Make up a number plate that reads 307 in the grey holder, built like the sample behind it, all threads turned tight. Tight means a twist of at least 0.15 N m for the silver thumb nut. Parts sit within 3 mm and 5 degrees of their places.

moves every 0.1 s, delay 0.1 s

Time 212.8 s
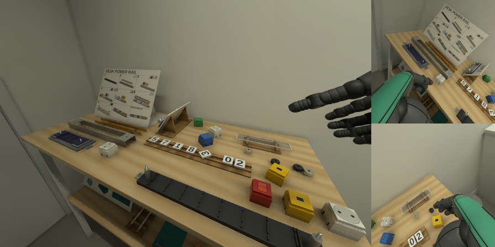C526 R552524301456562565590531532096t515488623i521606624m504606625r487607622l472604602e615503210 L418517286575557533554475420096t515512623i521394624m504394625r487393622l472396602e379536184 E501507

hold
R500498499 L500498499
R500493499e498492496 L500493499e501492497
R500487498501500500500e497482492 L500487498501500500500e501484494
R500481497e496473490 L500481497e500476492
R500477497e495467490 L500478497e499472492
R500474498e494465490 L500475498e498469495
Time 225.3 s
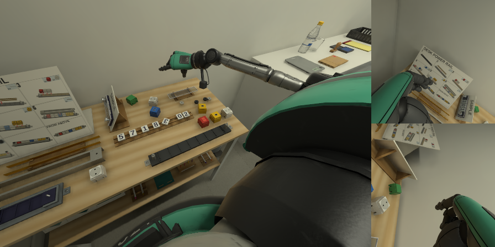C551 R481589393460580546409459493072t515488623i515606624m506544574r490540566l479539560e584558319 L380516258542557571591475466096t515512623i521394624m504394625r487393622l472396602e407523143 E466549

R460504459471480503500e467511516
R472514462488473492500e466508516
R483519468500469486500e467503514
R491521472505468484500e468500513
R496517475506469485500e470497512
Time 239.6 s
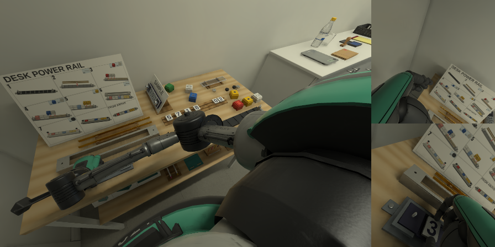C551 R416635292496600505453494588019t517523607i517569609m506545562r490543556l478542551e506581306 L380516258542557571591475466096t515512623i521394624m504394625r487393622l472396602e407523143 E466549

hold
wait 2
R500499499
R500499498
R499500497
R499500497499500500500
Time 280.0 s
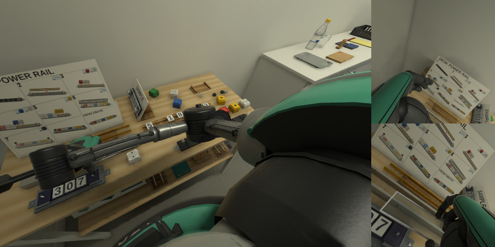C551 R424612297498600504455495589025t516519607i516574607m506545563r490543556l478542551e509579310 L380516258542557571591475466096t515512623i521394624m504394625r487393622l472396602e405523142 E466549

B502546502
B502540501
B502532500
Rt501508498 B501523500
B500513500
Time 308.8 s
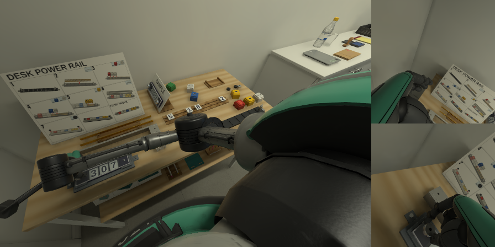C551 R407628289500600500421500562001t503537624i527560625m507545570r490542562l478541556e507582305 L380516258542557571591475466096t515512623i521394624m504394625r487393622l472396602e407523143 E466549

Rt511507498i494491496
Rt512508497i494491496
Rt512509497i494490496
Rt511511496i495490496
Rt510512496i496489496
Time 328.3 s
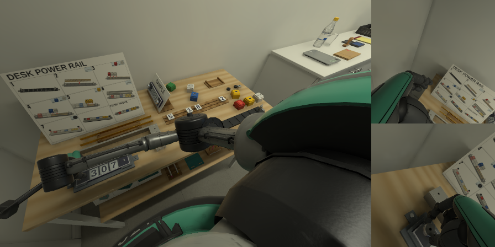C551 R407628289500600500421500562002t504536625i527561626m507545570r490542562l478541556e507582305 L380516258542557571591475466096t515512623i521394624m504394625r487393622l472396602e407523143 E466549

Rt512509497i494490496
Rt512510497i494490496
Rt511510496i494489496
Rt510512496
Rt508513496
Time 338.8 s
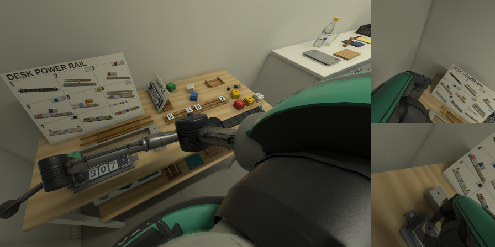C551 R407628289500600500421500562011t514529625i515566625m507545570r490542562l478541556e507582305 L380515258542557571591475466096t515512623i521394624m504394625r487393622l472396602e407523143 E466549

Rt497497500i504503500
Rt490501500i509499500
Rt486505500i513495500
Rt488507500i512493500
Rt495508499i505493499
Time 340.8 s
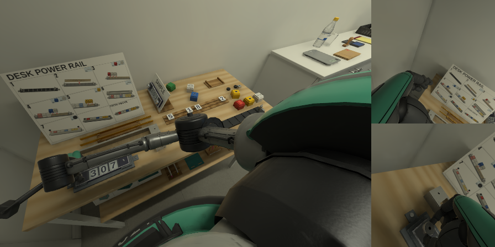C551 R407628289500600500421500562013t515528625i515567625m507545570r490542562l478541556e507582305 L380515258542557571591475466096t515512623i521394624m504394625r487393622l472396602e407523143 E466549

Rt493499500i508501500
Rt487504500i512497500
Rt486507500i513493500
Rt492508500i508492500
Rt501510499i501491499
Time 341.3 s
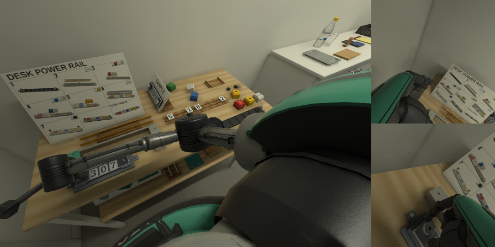C551 R407628289500600500421500562007t500532625i530563626m507545570r490542562l478541556e507582305 L380515258542557571591475466096t515512623i521394624m504394625r487393622l472396602e407523143 E466549

Rt508512498i494488497
Rt510512498i493487496
Rt510507499i494491497
Rt510506499
Rt511507498i494491496
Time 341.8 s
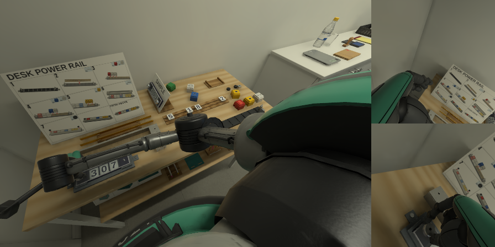C551 R407628289500600500421500562001t503536625i527560626m507545570r490542562l478541556e507582305 L380516258542557571591475466096t515512623i521394624m504394625r487393622l472396602e407523143 E466549

Rt511508498i494491496
Rt511509497i494490496
Rt511510497i494490496
Rt511511496i495489496
Rt510512496
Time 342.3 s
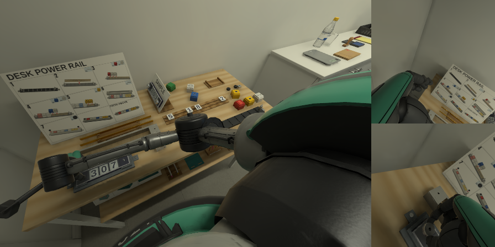C551 R407628289500600500421500562008t512531625i518564625m507545570r490542562l478541556e507582305 L380515258542557571591475466096t515512623i521394624m504394625r487393622l472396602e407523143 E466549

Ri499488497
Rt501498500i498502500
Rt501495500i499505500
Rt499495500i500505500
Rt495498500i505503500
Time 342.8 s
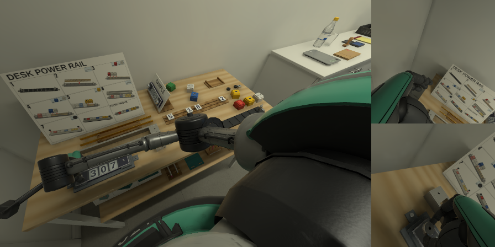C551 R407628289500600500421500562014t515527625i515568625m507545570r490542562l478541556e507582305 L380515258542557571591475466096t515512623i521394624m504394625r487393622l472396602e407523143 E466549

Rt489502500i511499500
Rt486506500i514494500
Rt489508500i510493500
Rt497509499i503492499
Rt505511499i496489498
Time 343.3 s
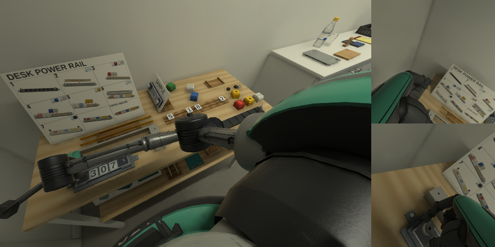C551 R407628289500600500421500562005t500534625i531562626m507545570r490542562l478541556e507582305 L380515258542557571591475466096t515512623i521394624m504394625r487393622l472396602e407523143 E466549

Rt510513498i493487496
Rt511507499i494490497
hold
Rt511506499i495491497
Rt510508498i494491496
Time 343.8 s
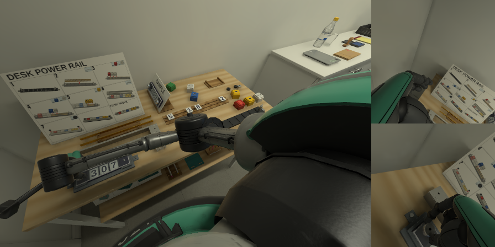C551 R407628289500600500421500562003t504535625i527561626m507545570r490542562l478541556e507582305 L380516258542557571591475466096t515512623i521394624m504394625r487393622l472396602e407523143 E466549

Rt511508497i494490496
Rt511510497i494490496
Rt511510496i495489496
Rt511512496i496489496
Ri497488496
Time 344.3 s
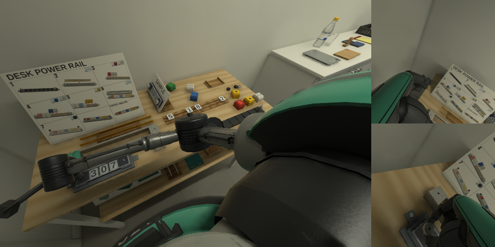C551 R407628289500600500421500562008t513531625i518564626m507545570r490542562l478541556e507582305 L380515258542557571591475466096t515512623i521394624m504394625r487393622l472396602e407523143 E466549

Rt503499500i497501500
Rt501496500i499504500
Rt500495500i500505500
Rt497497500i503504500
Rt491500500i508500500
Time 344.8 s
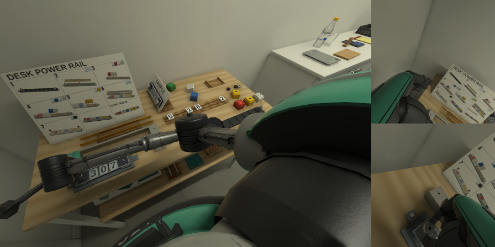C551 R407628289500600500421500562014t515527625i515568625m507545570r490542562l478541556e507582305 L380515258542557571591475466096t515512623i521394624m504394625r487393622l472396602e407523143 E466549

Rt487504500i513496500
Rt487507500i513493500
Rt494508499i507493499
Rt502510499i499491498
Rt509513499i494488497
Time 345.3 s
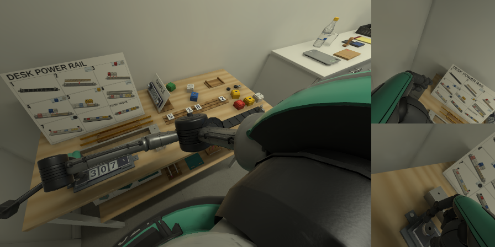C551 R407628289500600500421500562003t501535624i530561625m507545570r490542562l478541556e507582305 L380516258542557571591475466096t515512623i521394624m504394625r487393622l472396602e407523143 E466549

Rt509512499i493487497
Rt510507499i495491497
Rt510507499i494491497
Rt511507498i494491496
Rt511508497i494491496
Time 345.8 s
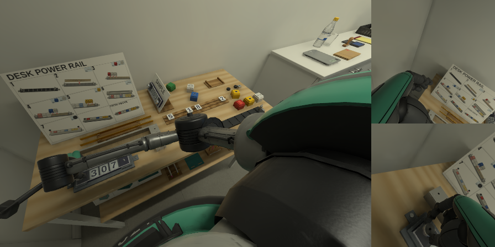C551 R407628289500600500421500562003t504535625i526561626m507545570r490542562l478541556e507582305 L380516258542557571591475466096t515512623i521394624m504394625r487393622l472396602e407523143 E466549

Rt511509497i494490496
Rt512510496i495490496
Rt511511496i496489496
Ri497489496
Rt507513496
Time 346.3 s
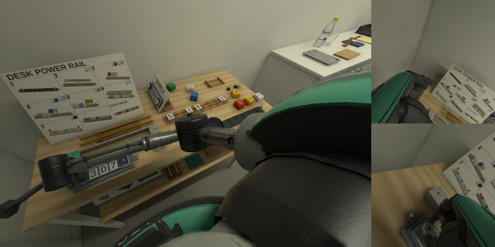C551 R407628289500600500421500562008t514531624i517564625m507545570r490542562l478541556e507582305 L380515258542557571591475466096t515512623i521394624m504394625r487393622l472396602e407523143 E466549

Rt501498500i498503500
Rt500495500i499506500
Rt498495500i501505500
Rt493498500i506502500
Rt488503500i511497500
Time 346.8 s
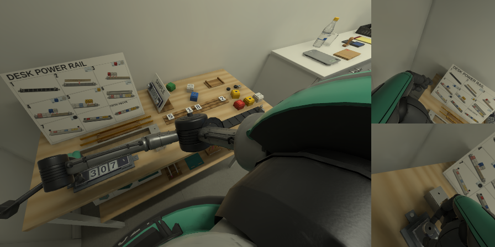C551 R407628289500600500421500562016t513526625i517569625m507545570r490542562l478541556e507582305 L380516258542557571591475466096t515512623i521394624m504394625r487393622l472396602e407523144 E466549

Rt486507500i513494500
Rt491508500i509493500
Rt499509499i502492499
Rt507511499i496489498
Rt510512498i493486496
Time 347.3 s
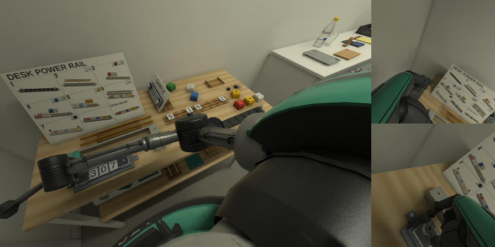C551 R407628289500600500421500562002t501536624i530561625m507545570r490542562l478541556e507582305 L380516258542557571591475466096t515512623i521394624m504394625r487393622l472396602e407523143 E466549

Rt510507499i494490497
Rt510506499i495491497
Rt511507499i495491497
Rt511508498i495491496
Rt512509497i494490496
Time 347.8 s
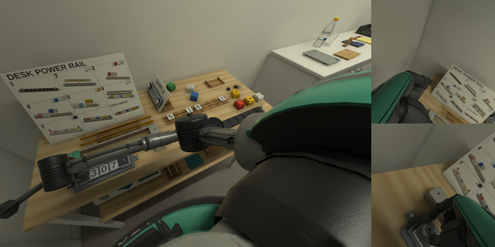C551 R407628289500600500421500562003t505535625i526561626m507545570r490542562l478541556e507582305 L380516258542557571591475466096t515512623i521394624m504394625r487393622l472396602e407523143 E466549

Rt512509497i494490496
R500500499t511510496i494489496
Rt510512496
Ri498488496
Rt502499500i498502500
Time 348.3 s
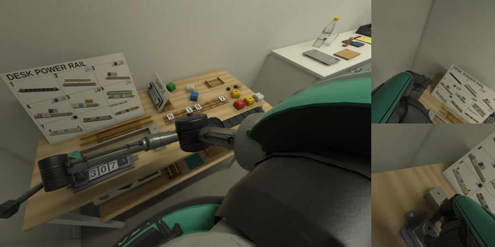C551 R407628289500600500421500562008t514531625i516564625m507545570r490542562l478541556e507582305 L380515258542557571591475466096t515512623i521394624m504394625r487393622l472396602e407523143 E466549

Rt501496500i499505500
Rt500495500i500505500
Rt496497500i504503500
Rt490501500i510499500
Rt486505500i513495500
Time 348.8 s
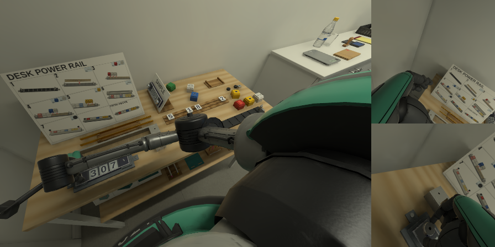C551 R407628289500600500421500562015t512526625i517569625m507545570r490542562l478541556e507582305 L380516258542557571591475466096t515512623i521394624m504394625r487393622l472396602e407523144 E466549

Rt488507500i512493500
Rt496508499i505493499
Rt504511499i498490498
Rt509513499i493487497
Rt511508500i494490498
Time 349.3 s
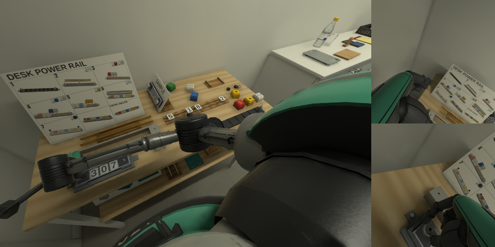C551 R407628289500600500421500562000t502537624i529559625m507545570r490542562l478541556e507582305 L380516258542557571591475466096t515512623i521394624m504394625r487393622l472396602e407523143 E466549

Rt510507499
Rt511507498i495491496
Ri494491496
Rt511508497i494490495
Rt511510497i494490496
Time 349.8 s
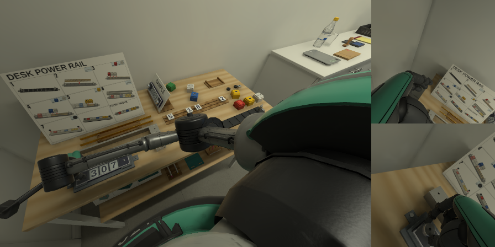C551 R407628289500600500421500562005t506533625i524562625m507545570r490542562l478541556e507582305 L380516258542557571591475466096t515512623i521394624m504394625r487393622l472396602e407523143 E466549

Rt511511496i494490496
Rt511511496
Ri497489496
Rt503499500i497501500
Rt501497500i498503500
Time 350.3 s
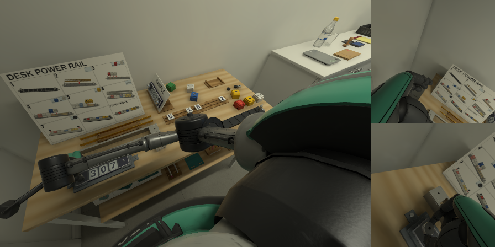C551 R407628289500600500421500562009t515530624i515564625m507545570r490542562l478541556e507582305 L380515258542557571591475466096t515512623i521394624m504394625r487393622l472396602e407523143 E466549

Rt500495500i499505500
Rt498497500i502504500
Rt493499500i508501500
Rt487504500i512497500
Rt486507500i513493500
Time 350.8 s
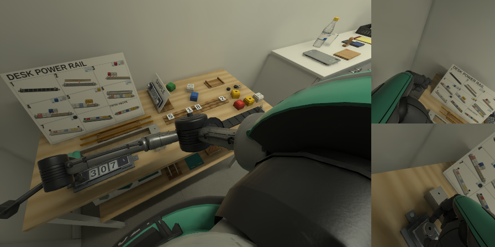C551 R407628289500600500421500562015t510527625i520568625m507545570r490542562l478541556e507582305 L380516258542557571591475466096t515512623i521394624m504394625r487393622l472396602e407523143 E466549

Rt492508500i508493500
Rt501510499i501491499
Rt508512498i495488497
Rt510512498i493487496
Rt510507499i494491497
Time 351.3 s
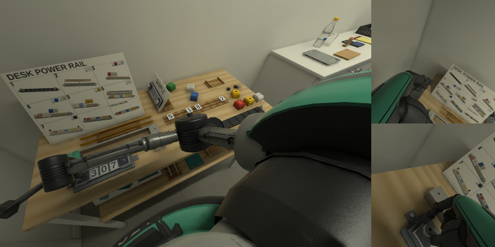C551 R407628289500600500421500562000t502537624i529559625m507545570r490542562l478541556e507582305 L380516258542557571591475466096t515512623i521394624m504394625r487393622l472396602e407523143 E466549

Rt510506499
Rt511507499i495491497
Rt511508498i494491496
Rt512509497i494491496
Rt512510497i494490496
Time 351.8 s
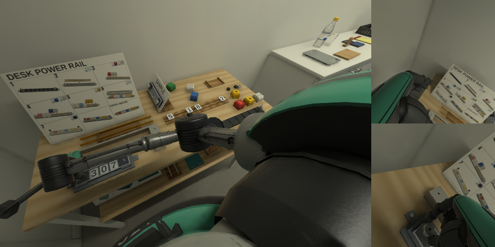C551 R407628289500600500421500562005t506534625i524562626m507545570r490542562l478541556e507582305 L380516258542557571591475466096t515512623i521394624m504394625r487393622l472396602e407523143 E466549

Rt511511496i495489496
Rt509512496i496488496
Rt508513496
Rt502498500i498502500
Rt501495500i499505500
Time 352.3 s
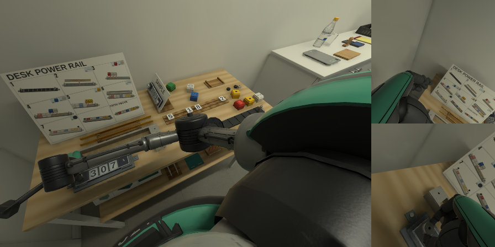C551 R407628289500600500421500562009t515531625i515564625m507545570r490542562l478541556e507582305 L380515258542557571591475466096t515512623i521394624m504394625r487393622l472396602e407523143 E466549

Rt499495500i500505500
Rt495498500i505503500
Rt489502500i511499500
Rt486506500i514495500
Rt489508500i510493500
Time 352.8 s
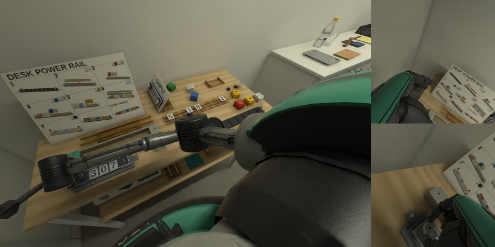C551 R407628289500600500421500562012t505528625i526567625m507545570r490542562l478541556e507582305 L380516258542557571591475466096t515512623i521394624m504394625r487393622l472396602e407523143 E466549

Rt497509499i503492499
Rt505511499i496489498
Rt510512498i493487497
Rt511507499i495490497
Ri495491497
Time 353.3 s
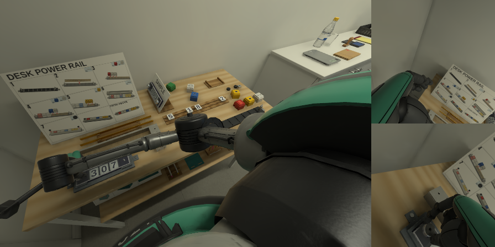C551 R407628289500600500421500562001t502537624i527560626m507545570r490542562l478541556e507582305 L380516258542557571591475466096t515512623i521394624m504394625r487393622l472396602e407523143 E466549

Rt511507499
Rt511508498i494491496
Rt511508497i494490496
Rt512509497i494490496
Rt512510497i495489496
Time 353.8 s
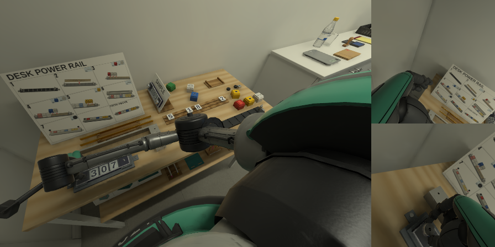C551 R407628289500600500421500562005t507533624i523562626m507545570r490542562l478541556e507582305 L380516258542557571591475466096t515512623i521394624m504394625r487393622l472396602e407523143 E466549

Rt511511496i496489496
Ri497489496
Rt505499500i497501500
Rt503496500i498504500
Rt503495500i499505500
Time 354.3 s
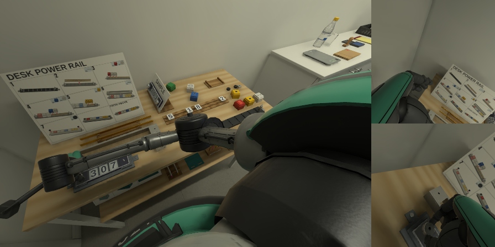C551 R407628289500600500421500562010t513530624i516565625m507545570r490542562l478541556e507582305 L380516258542557571591475466096t515512623i521394624m504394625r487393622l472396602e407523143 E466549

Rt499497500i503503500
Rt492500500i509500500
Rt486504500i513496500
Rt486507500i512494500
Rt493508500i506493500
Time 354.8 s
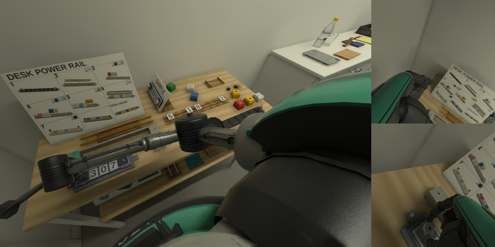C551 R407628289500600500421500562012t504529625i526566626m507545570r490542562l478541556e507582305 L380516258542557571591475466096t515512623i521394624m504394625r487393622l472396602e407523143 E466549

Rt503510499i499491498
Rt509513499i494488497
Rt510512498i493487496
Rt510506499i495490497
Rt510506499i495491497
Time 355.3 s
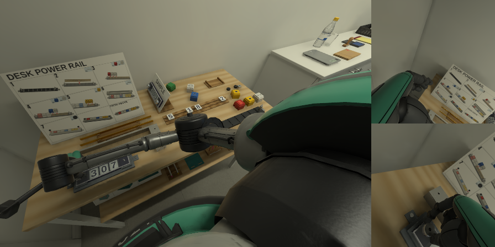C551 R407628289500600500421500562000t503538624i527560626m507545570r490542562l478541556e507582305 L380516258542557571591475466096t515512623i521394624m504394625r487393622l472396602e407523143 E466549

Rt511506498i495491496
Rt511507498i494491496
Rt512507498i494490496
Rt513508497i494490496
Rt513509497i495490496
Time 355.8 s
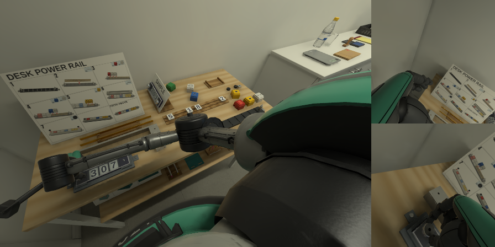C551 R407628289500600500421500562004t505535624i522562625m507545570r490542562l478541556e507582305 L380516258542557571591475466096t515512623i521394624m504394625r487393622l472396602e407523143 E466549

Rt513510497i496489496
hold
Rt506505498i499494498
Rt506496500i500503500
Rt505491501i499508501
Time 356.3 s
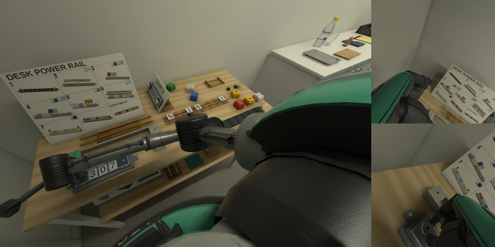C551 R407628289500600500421500562005t511533623i515562624m507545570r490542562l478541556e507582305 L380515258542557571591475466096t515512623i521394624m504394625r487393622l472396602e407523143 E466549

hold
hold
hold
hold
hold
Rm500500502r500499502l500499501
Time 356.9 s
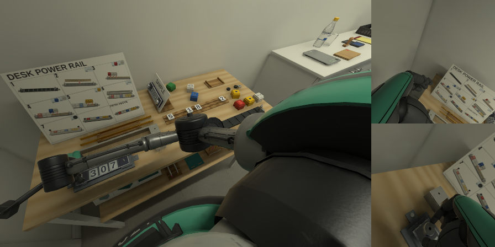C551 R407628289500600500421500562016t515526624i515569625m507545570r490542562l478541556e507582305 L380515258542557571591475466096t515512623i521394624m504394625r487393622l472396602e407523143 E466549

Ri500499500m499500502r500498504l501498503
Rm499500502
Rt500496500i501503500r500500502l501499502
Ri500504500m500500501l500500501
Ri500503500m500499501
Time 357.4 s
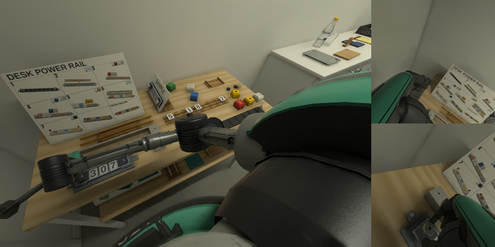C551 R407628289500600500421500562019t515524624i515570625m506545572r490540566l479539559e507582305 L380516258542557571591475466096t515512623i521394624m504394625r487393622l472396602e407523144 E466549

hold
Rt500499500m500499501
Rm500499501
R501493500
R501482501500501500500m500500501
R507470507500503500500
R518464517500505500500
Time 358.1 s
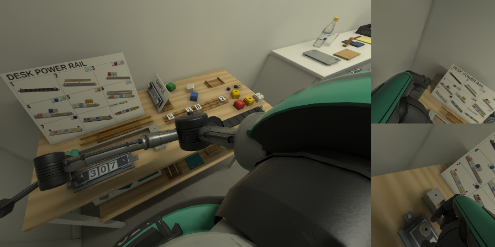C551 R408624289500600500422500562022t515521624i515572625m506543574r490540566l479539559e507581306 L380516258542557571591475466096t515512623i521394624m504394625r487393622l472396602e407523143 E466549

R529465527500507500500
R537471533499508500500e529493524
R541478536499508499500e534494524
R542482538500508499500e537495522
R542486538500508499500e539496519
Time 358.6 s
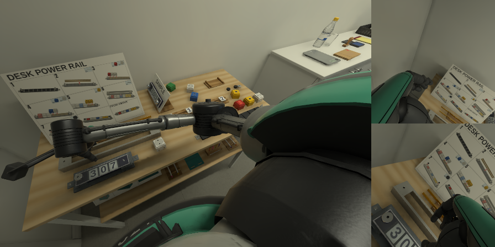C551 R426608305500600500431500572022t515521624i515572625m506544574r490540566l479539559e522578318 L380516258542557571591475466096t515512623i521394624m504394625r487393622l472396602e407523143 E466549

R543488538500508499500e541495516
R544490539500508499500e543494513
R544492539500508499500e544492511
R544493539500508500500e544491509
R543493539500508500500e544490506
